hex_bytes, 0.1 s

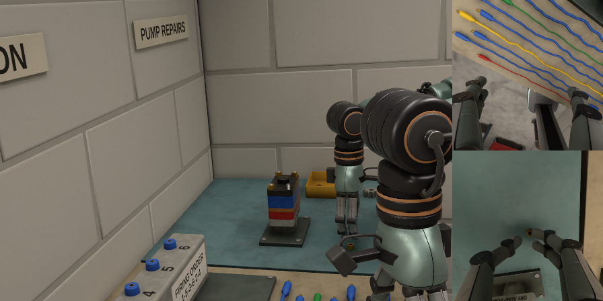R 224 477 1060, 0 100 0, -40 0 -92, 15, tips 0 -17 145, 12 15 147, -12 15 146. L 159 358 486, 0 100 0, -18 0 98, 126, tips 0 75 145, 12 -74 147, -12 -74 147. Base. Camera 521, -2 26 97, 100 8 0

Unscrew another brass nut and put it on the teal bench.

7C380A79D7FD7FF9E7E05800800800800800800800800800800800800800800800000800800800800800800800800800800800800
